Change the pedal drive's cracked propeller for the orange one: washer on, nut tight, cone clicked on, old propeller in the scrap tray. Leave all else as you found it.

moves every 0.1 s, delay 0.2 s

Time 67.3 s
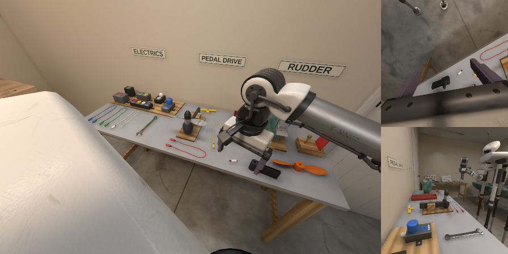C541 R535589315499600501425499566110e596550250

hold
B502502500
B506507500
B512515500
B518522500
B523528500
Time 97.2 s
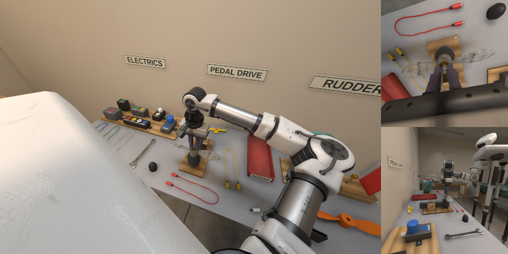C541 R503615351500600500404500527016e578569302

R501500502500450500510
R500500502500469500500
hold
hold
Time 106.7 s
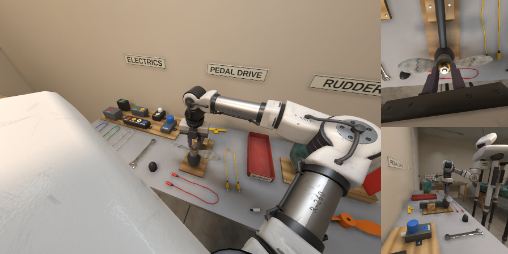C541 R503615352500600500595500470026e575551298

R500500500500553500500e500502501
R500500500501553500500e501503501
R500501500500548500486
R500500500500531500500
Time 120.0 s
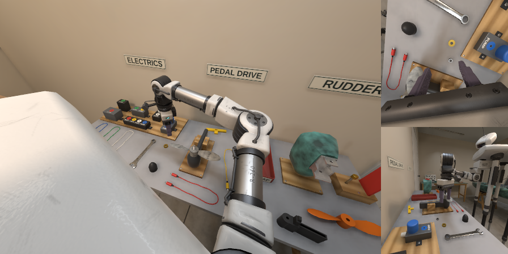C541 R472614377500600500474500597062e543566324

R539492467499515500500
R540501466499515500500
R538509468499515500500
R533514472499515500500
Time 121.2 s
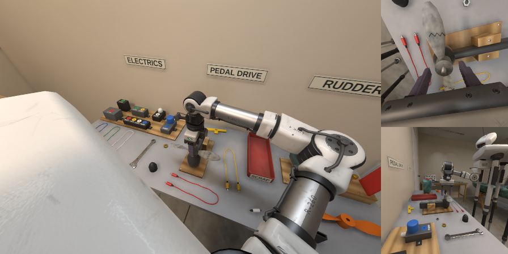C541 R503619352500600500534500594062e578564300

R499503500
R499506499
R499510499
R500512500
R500510500
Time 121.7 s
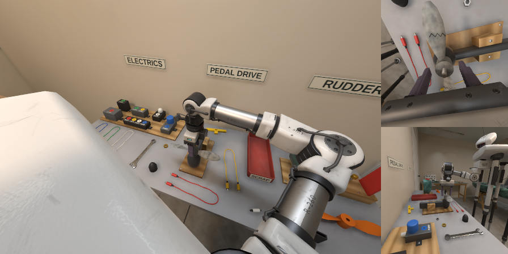C541 R502621351500600500534500594062e578565300

R500505500500501500460
R500502500500501500460
R500502500500500500460
R500501500499500500460
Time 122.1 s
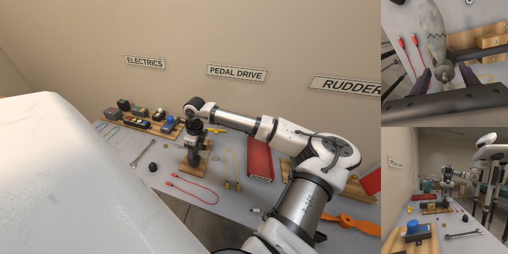C541 R502624351500600500535500594062e578567301

R500500500499500500460
hold
hold
hold
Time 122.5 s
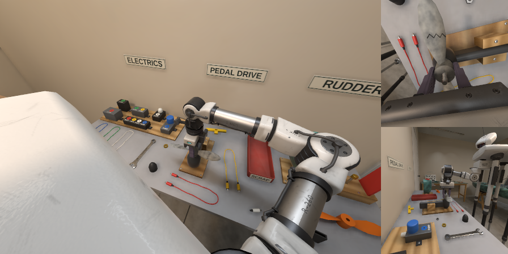C541 R502625351500600500535501594039e578567301

hold
R500492500
R500481500
R500467500
R501458500500501500500
R507463501500507500500
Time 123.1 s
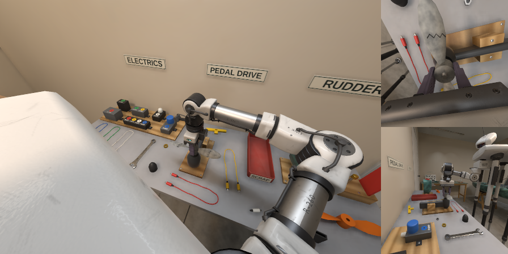C541 R502619351500600500535501594039e578565301

R516474503500515499500e504489490
R529487505500518500500
R540497507500518500500
R544505508500518500500
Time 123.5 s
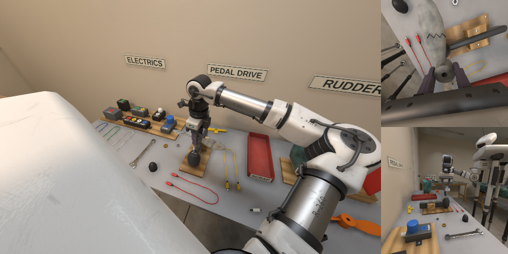C541 R507604352500600500548500588039e578557298

R545510508500518500500
R545513508500518499500
R544514508500518499500
R543515508500518500500
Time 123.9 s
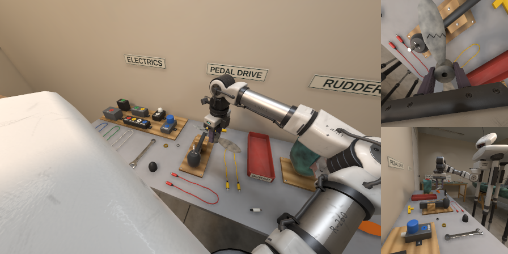C541 R527607356499600500570501571039e585558289

R544516508501518500500
R544517507501518499500
R543517507500518499500
R542517508500518500500
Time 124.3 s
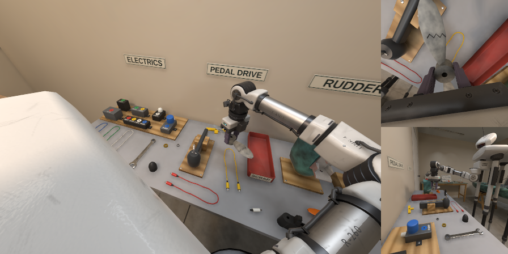C541 R546614360499600500587500549039e590561281

R543517508500518500500
R543518507500518499500
R542517507500518499500
R541516508501518500500
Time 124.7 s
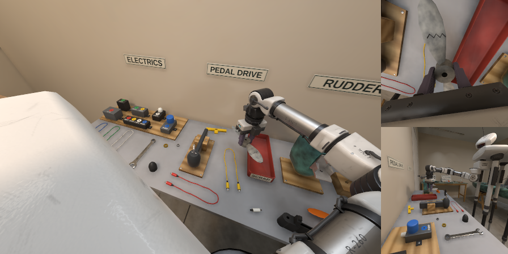C541 R565622363499600499597501524039e593565277

R539516507501518500500
R534513505500518499500
R527509505500518499500
R518505504500518499500
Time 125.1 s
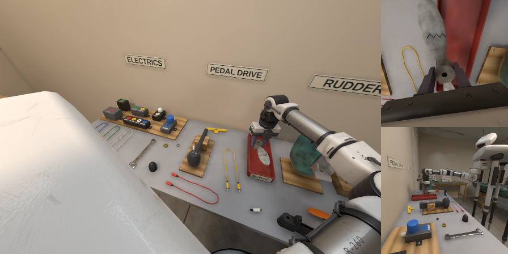C541 R582629366499600500600501496039e594569276

R511502502500516500500
R505500501500510500500
hold
hold
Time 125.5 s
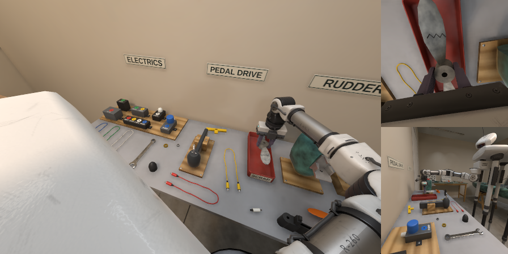C541 R590631368500600500596500471039e594570277

R499505500
R498512500
R498522500
R499529500
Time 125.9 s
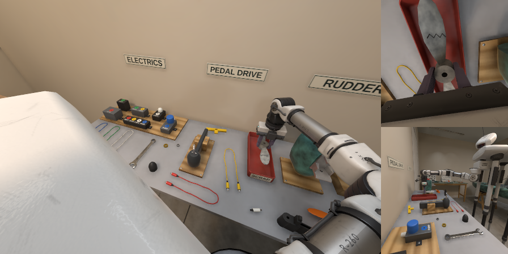C541 R590633368500600500595500470039e594570278

R500529500
R500525500
R500516500
R500510500500501500513
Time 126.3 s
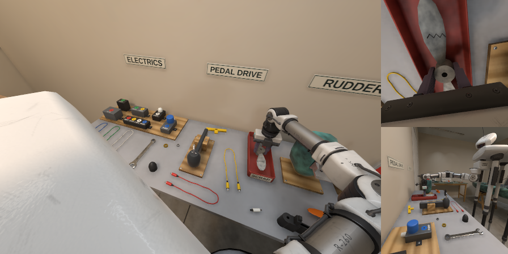C541 R589644368500600499595500470039e594576278

R500504500
hold
R500502500
hold
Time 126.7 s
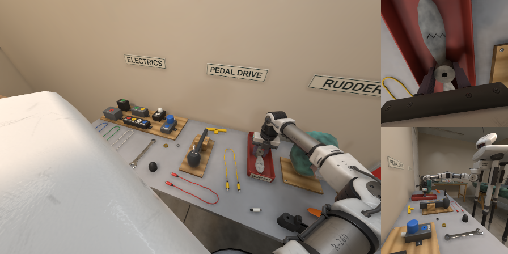C541 R589648368500600500595500469040e594579278

hold
hold
hold
R500495500
R500489500
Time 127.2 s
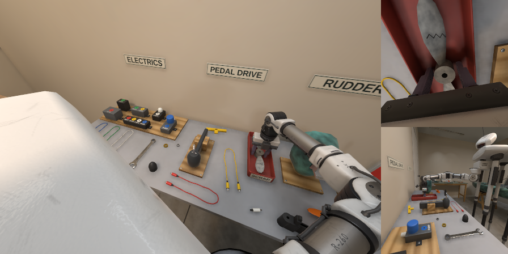C541 R589649368500600500595500469052e594579278

R500480500
R500472500500499500510
R501461499500493500500
R502452497500487500500
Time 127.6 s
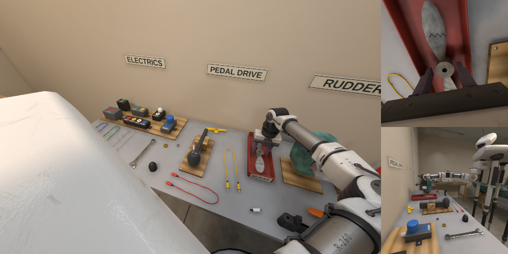C541 R589642368500600500595500470052e594576278

R504449494500485500500
R506449492500485500500e500480492
R508450488500485500500
R510452484500485500500
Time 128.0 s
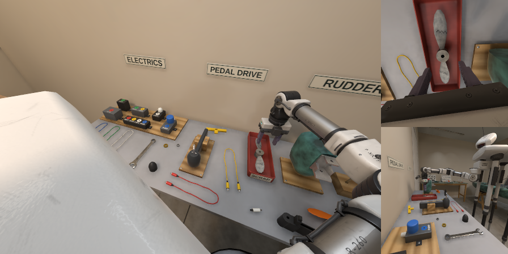C541 R591619366500600500600500491062e594565275

R513455479499485500500
R516458476499485500500
R520462472500485501500
R522466467500485501500
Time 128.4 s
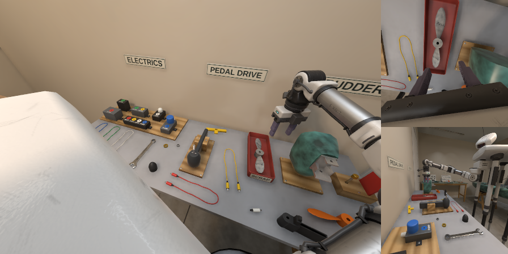C541 R596601358500600500599500511062e594558270

R524472463499486500500
R526478462499485500500
R527485460500485500500
R528491458500485500500
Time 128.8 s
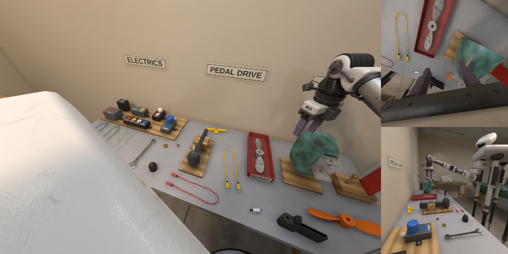C541 R607586342500600500593500536062e596552255

R529498457499485501500
R528504457499485501500e501502464
R528511457500485500500e499500462
R527516458500485500500e499505465
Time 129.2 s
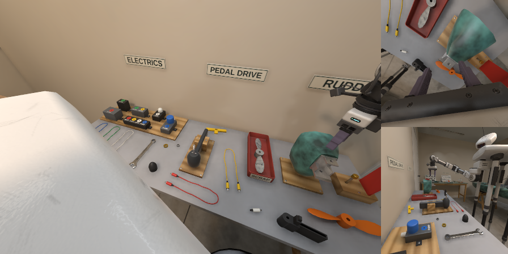C541 R620585323500600500583500556062e598552239

R526522462500485500500
R524528465500485500500
R522534467500485500500e499513473
R519538471499485500500e497508477
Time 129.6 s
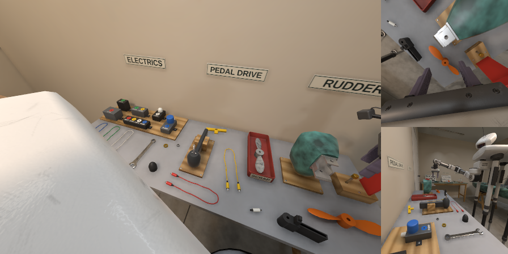C541 R630592308500600500570500572062e597555228

R515540476499485500500e498512481
R512539482500485500500
R508534488500485500500
R505527492500485500500
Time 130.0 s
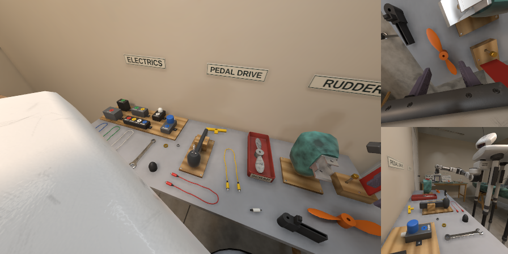C541 R638609296500600500552500586062e597561217

R503519496500485500500
R502511498500486500500
R501505499500492500500
hold
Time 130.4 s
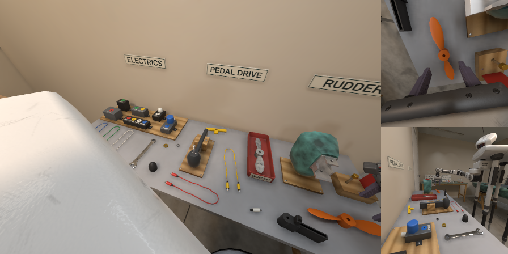C541 R640620293500600500528500596062e597568214

hold
R500499500500500500500
hold
R500501500
R500506500
R500512500
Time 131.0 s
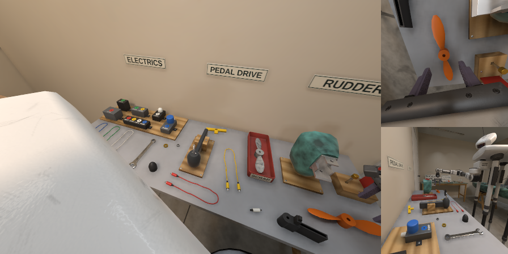C541 R640620293500600500526500597062e597568214

R500523499
R500531499
R501531499500501500500
R500526499
